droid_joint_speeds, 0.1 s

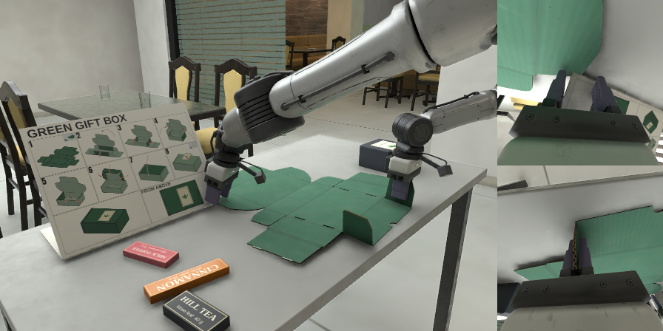R joints 55 28 -92 99 55 -73 54, 433 -73 35, 3 7 -100, -37 93 5, 2. L joints 60 26 -80 43 57 -60 62, 684 343 33, 23 19 -95, -60 80 1, 45. Torso joints 415. Base. Camera -226 707 458, 84 -43 -33, -46 -89 -3

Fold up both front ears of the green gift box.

[0.00, 0.00, 0.00, 0.00, 0.00, 0.00, 0.00, 0.97, 0.00, 0.00, 0.00, 0.00, 0.00, 0.00, 0.00, 0.54, 0.000, 0.000, 0.000, 0.00]
